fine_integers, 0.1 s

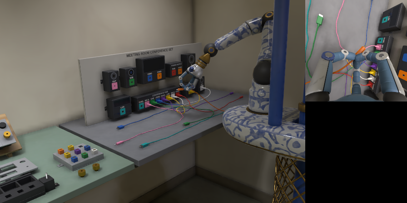R 492 65 160, 39 45 -80, 92 -27 29, 1, tips 0 -10 133, 4 3 130, -8 6 134. Base. Camera -556 1262 526, 71 -65 -26, -69 -73 -5
49202,6500,15999,-22311,-18342,-9362,58,0,-960,13313,436,265,12958,-816,607,13361,0,0,0

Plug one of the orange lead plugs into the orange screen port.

52244,5199,17215,-24188,-16635,-9607,0,0,140,12513,-564,-335,12258,583,-393,12161,-2,3,2
